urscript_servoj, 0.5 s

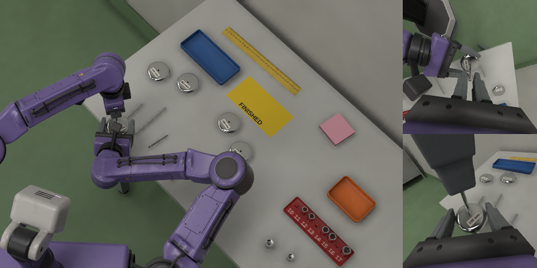R joints 108 36 64 128 1 96 80, 529 -90 938, 87 -2 -50, -3 -100 0, 70. L joints 118 -9 71 53 -19 -109 16, 529 -89 1030, 0 0 -100, 97 26 0, 16. Torso joints 682. Camera -253 -291 2643, 41 -2 -91, 4 -100 4
servoj([1.8819, 0.6318, 1.1083, 2.2422, 0.0210, 1.6696, 1.3904]) # right
rq_move(66) # right
servoj([2.0618, -0.1494, 1.2331, 0.9187, -0.3274, -1.9092, 0.2859]) # left
rq_move(212) # left
set_torso([0.682])

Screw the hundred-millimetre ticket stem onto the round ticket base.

servoj([1.8841, 0.6320, 1.1092, 2.2442, 0.0212, 1.6715, 1.3896]) # right
rq_move(93) # right
servoj([2.2080, -0.2256, 0.9571, 0.9125, -0.0694, -1.7778, 1.4409]) # left
